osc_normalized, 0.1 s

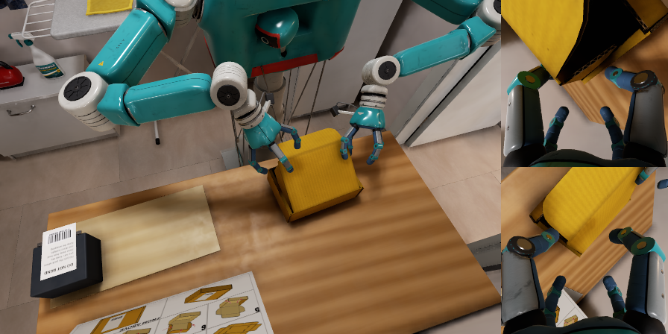R 435 -141 177, 37 41 -83, 90 6 43, 82, tips 0 -48 123, 47 0 123, 0 47 123, -47 0 124. L 460 81 110, 64 -35 -69, -75 -6 -66, 68, tips 0 41 123, 42 0 123, 0 -40 123, -40 0 123. Base. Camera 723 -302 708, -47 14 -87, 30 95 -1

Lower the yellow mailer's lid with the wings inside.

[-0.075, 0.115, 0.026, -0.012, 0.110, 0.002, -0.39, 0.000, 0.000, 0.000, 0.000, 0.000, 0.000, 0.000, 0.000, 0.000, 0.000, 0.000, 0.000, 0.000, 0.000, 0.000, 0.000, 0.000, 0.000, -0.09, 0.000, 0.000, 0.000, 0.000, 0.000, 0.000, 0.000, 0.000, 0.000, 0.000, 0.000, 0.000, 0.000, 0.000, 0.000]
